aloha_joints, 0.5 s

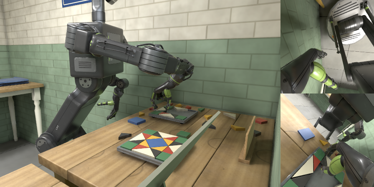R joints 76 12 -93 85 114 -89 -101, 337 7 867, 0 0 -100, -99 12 0, 41, tips 15 19 125, 24 76 125, 6 74 125, -10 40 66, -21 39 60. L joints -60 3 -2 141 0 -108 26, -62 193 755, -86 -22 -46, -38 -32 87, 96, tips 15 12 123, 21 -106 124, 4 -106 125, -13 -107 122, -28 -104 102. Torso joints 422. Base. Camera 478 -936 1135, -25 95 -21, 97 26 0
[-1.053, 0.049, -0.039, 2.463, 0.000, -1.883, 0.454, 1.00, 0.015, 0.012, 0.123, 0.021, -0.106, 0.124, 0.004, -0.106, 0.125, -0.013, -0.107, 0.122, -0.028, -0.104, 0.102, 1.332, 0.207, -1.631, 1.486, 1.981, -1.560, -1.771, 0.43, 0.015, 0.019, 0.125, 0.024, 0.076, 0.125, 0.006, 0.074, 0.125, -0.010, 0.040, 0.066, -0.021, 0.039, 0.060, 0.422, 0.000, 0.000, 0.000]

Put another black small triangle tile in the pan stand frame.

[-1.053, 0.049, -0.040, 2.464, -0.001, -1.883, 0.455, 1.00, 0.015, 0.012, 0.123, 0.021, -0.106, 0.124, 0.004, -0.106, 0.125, -0.013, -0.107, 0.122, -0.028, -0.104, 0.102, 1.344, 0.400, -1.642, 1.691, 1.987, -1.492, -1.683, 0.34, 0.015, 0.023, 0.124, 0.024, 0.071, 0.125, 0.006, 0.071, 0.125, -0.010, 0.041, 0.066, -0.021, 0.039, 0.060, 0.421, 0.000, 0.000, 0.000]
